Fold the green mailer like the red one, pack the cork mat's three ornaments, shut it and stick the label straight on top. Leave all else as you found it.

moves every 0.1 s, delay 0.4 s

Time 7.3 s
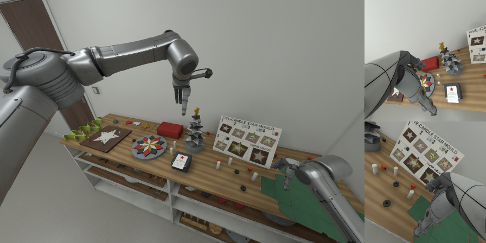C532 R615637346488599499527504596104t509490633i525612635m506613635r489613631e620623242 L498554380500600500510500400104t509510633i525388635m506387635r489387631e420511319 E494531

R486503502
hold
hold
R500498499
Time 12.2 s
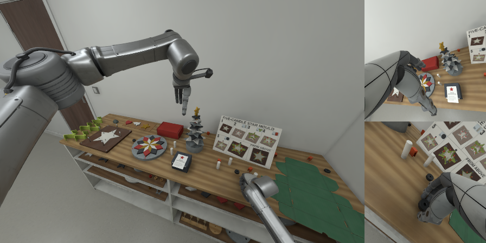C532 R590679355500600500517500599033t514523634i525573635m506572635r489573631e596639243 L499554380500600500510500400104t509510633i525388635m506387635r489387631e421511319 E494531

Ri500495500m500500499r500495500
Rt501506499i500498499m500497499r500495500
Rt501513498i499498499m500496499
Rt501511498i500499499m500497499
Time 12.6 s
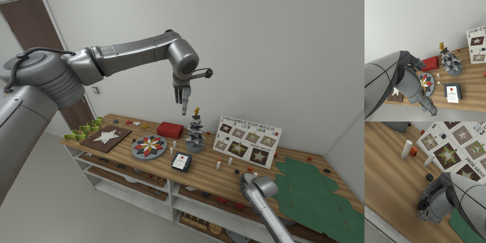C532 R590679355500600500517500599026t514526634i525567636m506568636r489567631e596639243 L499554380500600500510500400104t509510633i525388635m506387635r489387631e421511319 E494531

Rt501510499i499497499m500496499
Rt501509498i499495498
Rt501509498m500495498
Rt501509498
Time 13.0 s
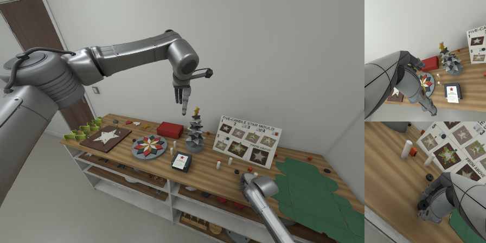C532 R590679355500600500517500599024t515526634i525566636m506568636r489561631e596639243 L499554380500600500510500400104t509510633i525388635m506387635r489387631e421511319 E494531

R499497499t501509498i500496499
R499485499
R500472499
R499466499
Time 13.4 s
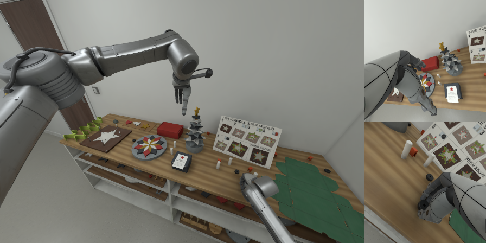C532 R590679355500600500517500599024t515527634i524566635m506568636r489561631e596639243 L499554380500600500510500400104t509510633i525388635m506387635r489387631e421511319 E494531

R499467501
R503472511500502500500
R508478523500504500500t501510498i499495499
R513488534499506500500t501510498
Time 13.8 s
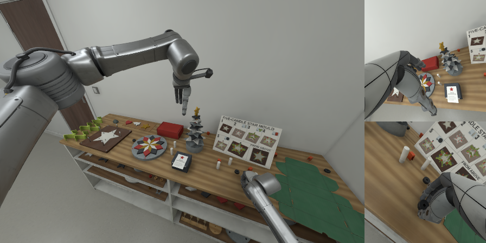C532 R590672355500600500517500599024t515527634i525566635m506568636r489561631e598638244 L499554380500600500510500400104t509510633i525388635m506387635r489387631e421511319 E494531

R515495541499507500500t501510498m500495498
R516498543500508500500t501511498i499495498
R516498543501508499500t501512498i499494498m500494498
R516498543501508499500t501513497
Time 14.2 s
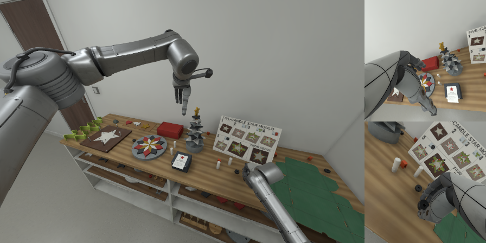C532 R593661362500600500521500598024t515527634i525566635m506568636r489561631e600636252 L499554380500600500510500400104t509510633i525388635m506387635r489387631e421511320 E494531

R516499543501508499500t501513497
R515502541501507499500t501513497
R513507536501506499500t501512497
R508517522501504499500t501512497
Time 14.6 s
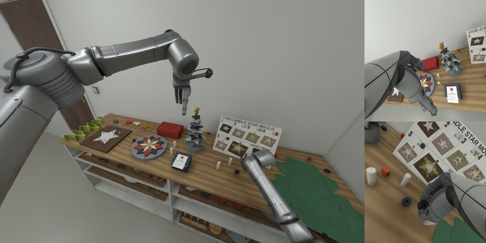C532 R600661381499600499532501595023t515527634i525566635m506568636r489561631e598632269 L499554380500600500510500400104t509510633i525388635m506387635r489387631e421511319 E494531

R503526507t501512497
R500531499t501512497
R498530497t501512497
R498523498t501512497
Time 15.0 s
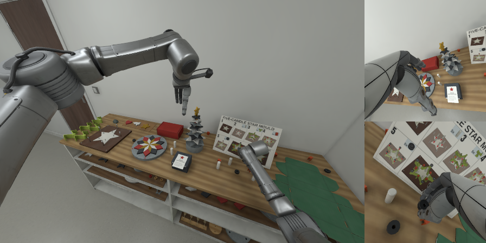C532 R606664397499600499541501591023t515527634i525566635m507568636r489561631e594626286 L499554380500600500510500400104t509510633i525388635m506387635r489387631e421511319 E494531

R499514499t500510498i499495498
R499505499t500508499i500496499m500495498
Rt500508499
R499499498t500509498i500497499
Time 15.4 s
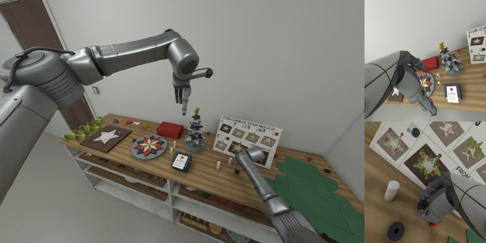C532 R606676398500600499541501591023t515527634i525566635m507568636r489561631e591627287 L499554380500600500510500400104t509510633i525388635m506387635r489387631e421511319 E494531

Rt501509498i499497499
Rt500507498i499498499m500496498
Rt500502500i500499500m500499500
Rt500499500i501500500m500501500
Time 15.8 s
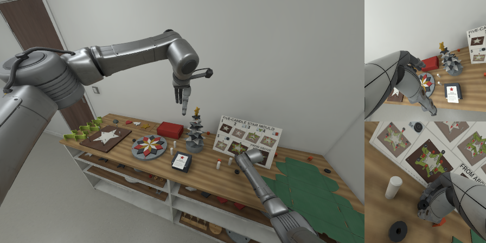C532 R607679398500600500541500591024t515527634i525566635m507567636r489561631e590628287 L499554380500600500510500400104t509510633i525388635m506387635r489387631e421511319 E494531

Ri500501500r500501500
Rt500499500i500501500m500501500r500502500
Rt500499500i500502500m500501500r500502500
Rt500497500i500503500m500503500r500504500
Rt499495500i500508500m500508500r500508500
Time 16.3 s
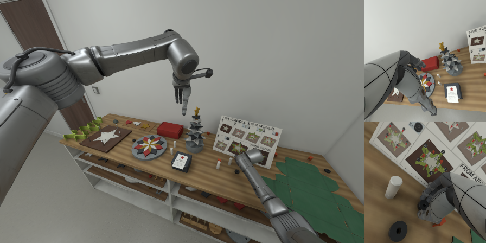C532 R607679398500600500541500591026t514525634i526566635m507569636r489561631e590628287 L499554380500600500510500400104t509510633i525388635m506387635r489387631e421511319 E494531

Rt499493500i500512500m500511500r500514500
Rt499493500i500513500m500511500r500512500
Rt499496500r500513500
Rt500499500
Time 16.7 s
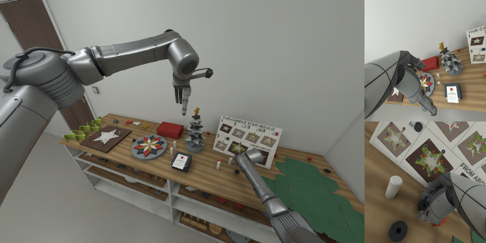C532 R607679398500600500541500591031t514523634i525569635m507571636r489565631e590628287 L499554380500600500510500400104t509510633i525388635m506387635r489387631e421511319 E494531

Rt500502500
hold
hold
hold
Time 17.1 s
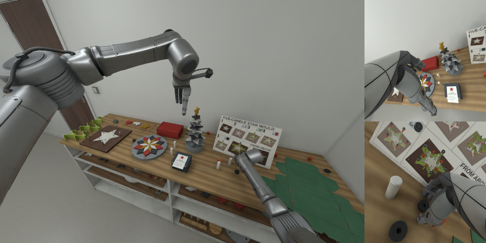C532 R607679398500600500541500591050t513516634i525582635m507583636r489579631e590628287 L499554380500600500510500400104t509510633i525388635m506387635r489387631e421511319 E494531

R499479499e506495503
R500460498e511493503
R501453495e512493502
R502455490t500501500i499499500m500499500r500499500e512494499
R504462479500498500500
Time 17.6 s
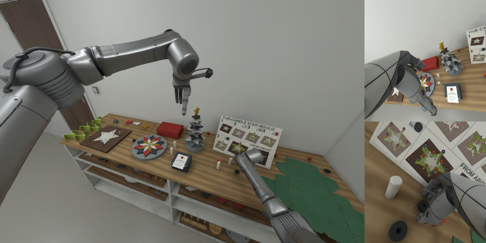C532 R606679398500600499542501591049t513518634i525584635m507583636r489584631e590628286 L499554380500600500510500400104t509510633i525388635m506387635r489387631e421511319 E494531

R507470468500497500500
R510476461500496501500i500499500
R511479458499496501500t500501500m500499500r500499500
R510482457499496500500
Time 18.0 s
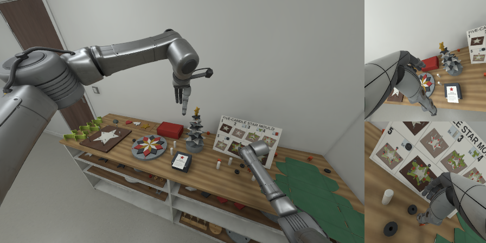C532 R607660395500600500541499591048t513519634i525583635m507583636r489584631e595626285 L499554380500600500510500400104t509510633i525388635m506387635r489387631e421511319 E494531

R509484460499497500500
R506489474499498500500
R502495490
hold
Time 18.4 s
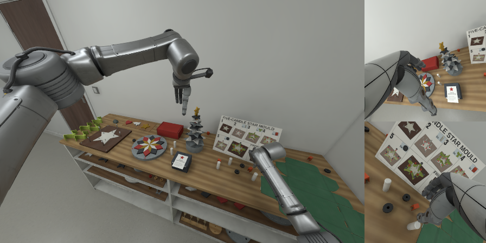C532 R611650379500600501536499593047t513519634i525582635m507582636r489583631e603628273 L499554380500600500510500400104t509510633i525388635m506387635r489387631e421511319 E494531

hold
R500519499t500502500i500498500m500498500r500498500
R500537499t500503500
R500542498t501508499i500496499m500497499
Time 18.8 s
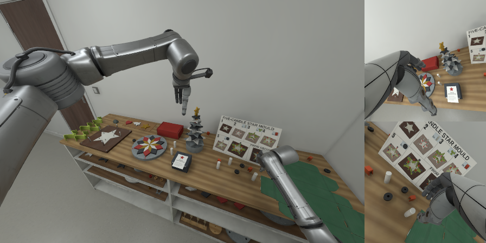C532 R614647371500600500534500594046t513520634i525582635m507582636r489582631e607628265 L499554380500600500510500400104t509510633i525388635m506387635r489387631e421511319 E494531

R499537498t500501500i500499500m500499500
R499532499
R498526499m500501500
R498515499
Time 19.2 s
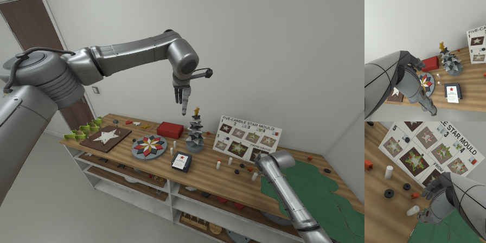C532 R614657371500600500534500594042t514522634i525580635m507580636r489581631e606630263 L499554380500600500510500400104t509510633i525388635m506387635r489387631e421511319 E494531

Rt500499500
hold
Rt500502500i500498500m500498500r500498500
Rt501505500i500495500m500495500r500495500
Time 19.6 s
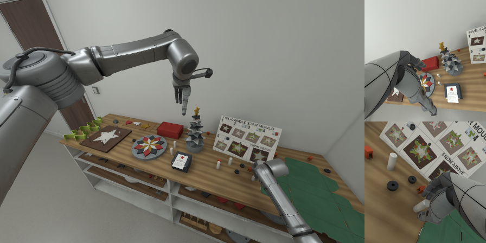C532 R614671371500600499534501594041t514523634i525580635m507579635r489580631e602633260 L499554380500600500510500400104t509510633i525388635m506387635r489387631e421511319 E494531

Rt501505500r500495500
Rt501505500i500495500m500495500r500495500
Rt501504500i500495500m500495500r500495500
Rt501504500i500495500m500495500r500495500
Rt501504500i500495500m500495500r500495500
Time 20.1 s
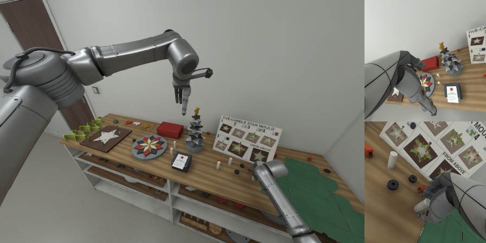C532 R614671371500600500534500594039t514523634i525578635m507579635r489579631e601633260 L499554380500600500510500400104t509510633i525388635m506387635r489387631e421511319 E494531

Rt501504500i500495500m500495500r500495500
Rt501504500i500495500m500495500r500495500
Rt501504500i500495500m500495500r500495500
Rt500499500i500495500m499500500r500495500
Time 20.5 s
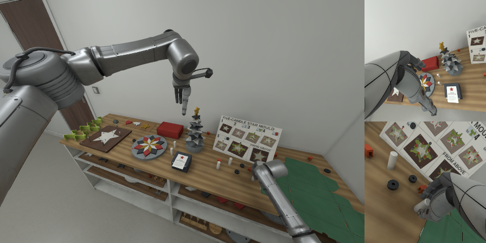C532 R614671371500600500534500594025t515530634i525571635m507571635r489572631e601633260 L499554380500600500510500400104t509510633i525388635m506387635r489387631e421511319 E494531

Rt500499500i500495500m500501500r500495500
Rt500502499i500499499m500499499r500495500
Rt501509498i500498499m500497499
Rt501511498i499498499m500496499
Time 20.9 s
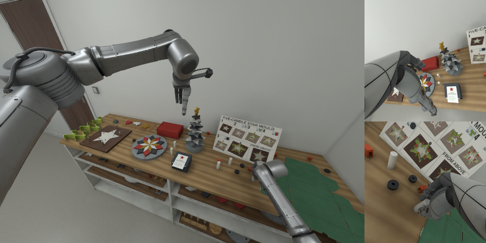C532 R614671371500600500534500594016t516533635i525565636m507566636r489565632e601633260 L499554380500600500510500400104t509510633i525388635m506387635r489387631e421511319 E494531

Rt501508498
Rt500507498i499495498
Rt500508498i499494498m500495498
Rt500509498
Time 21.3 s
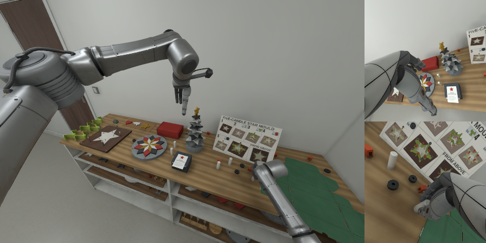C532 R614671371500600500534500594015t516533634i525563635m506566635r489559632e601633260 L499554380500600500510500400104t509510633i525388635m506387635r489387631e421511319 E494531

Rt501509497
Rt501510497
R500497499t501510497
R500485499t500510497
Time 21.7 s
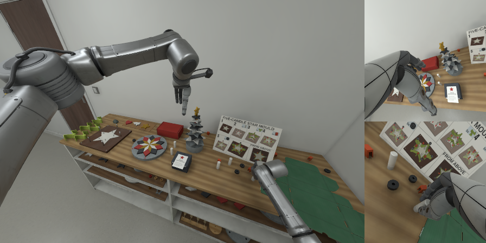C532 R614671371500600500534500594013t516535634i525563635m507566636r489559632e602633260 L499554380500600500510500400104t509510633i525388635m506387635r489387631e421511319 E494531

R498472501t500510497m500495498
R493471512t500510497
R488478525t500510497
R483489537t500511497i499494498
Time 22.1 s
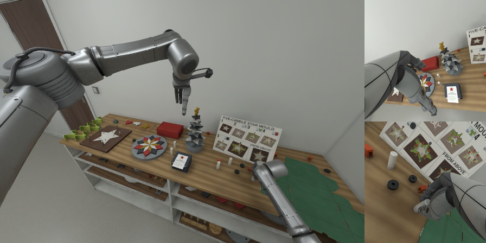C532 R614671371500600500534500594013t516535634i524563635m507566636r489559632e602633260 L499554380500600500510500400104t509510633i525388635m506387635r489387631e421511319 E494531

R479495543t500511497
R478498545t500512497i499493498m500494498
R479498545t500512497
R479500543t500512497
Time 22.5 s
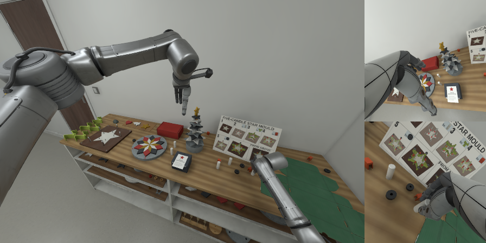C532 R611661377500600500534500594013t516535634i524563635m507566635r489559632e602631267 L499554380500600500510500400104t509510633i525388635m506387635r489387631e421511320 E494531

R481504539t500512497
R487515525t500512496
R494525510t500512496
R498524500t500512496
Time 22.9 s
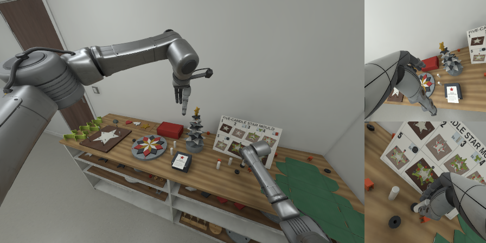C532 R603660396500600499534501594013t516535634i524562635m507566636r489559632e595626285 L499554380500600500510500400104t509510633i525388635m506387635r489387631e421511319 E494531

R500516497t500512497
R499507498t500512497
Rt500512497
Rt500512496
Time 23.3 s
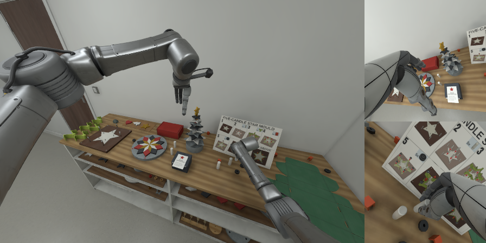C532 R598666408500600499534501594013t516535634i525562636m507566636r489559632e588622296 L499554380500600500510500400104t509510633i525388635m506387635r489387631e421510319 E494531

Rt500512496
R500499498t500509497i500496498m500495498
R500499498t500503499i500498499m500498499
Rt500500501i500501500m500501500
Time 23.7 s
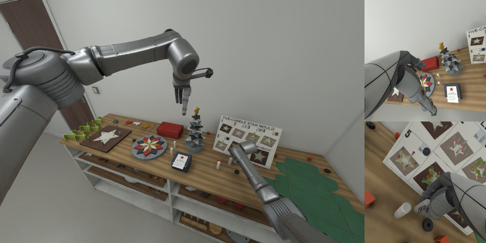C532 R598671408500600500534500594013t516535634i524562636m507566636r489559632e586623296 L499554380500600500510500400104t509510633i525388635m506387635r489387631e421510319 E494531

Rt500499500r500501500
Ri500501500m500501500r500502500
Rt500499500i500501500m500501500
Rt500497500i499504500m500503500r500504500
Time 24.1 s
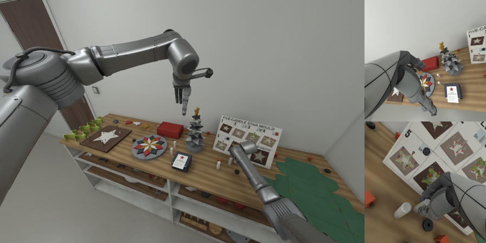C532 R598671408500600500534500594014t516534634i525562635m507566636r489559632e587623295 L499554380500600500510500400104t509510633i525388635m506387635r489387631e421511319 E494531

Rt499494500i499510500m500507500r500508500
Rt499492500i500511500m500509500r500510499
Rt499492500i501510500m500508500r500514500
Rt499496500r500511500
hold
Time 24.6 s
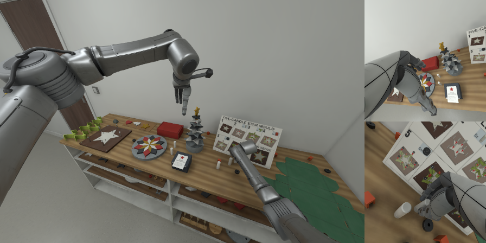C532 R598671408500600500534500594018t515532634i525565635m507568636r489561631e587623295 L499554380500600500510500400104t509510633i525388635m506387635r489387631e421511319 E494531

hold
hold
hold
hold
